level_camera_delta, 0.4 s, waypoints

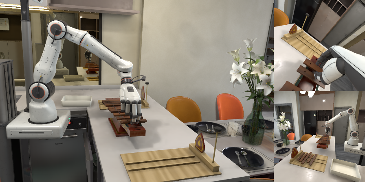R 1 445 1158, 0 100 0, 30 0 -95, 21, tips 21 46 176, 34 88 178, 9 88 178, -15 61 79, -31 60 72. Base. Camera 589, 1 24 97, 100 -5 0

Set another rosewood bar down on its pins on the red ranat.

R500501500500500500508t500495500i500504500m500505500r501500500l499500500 B500500500
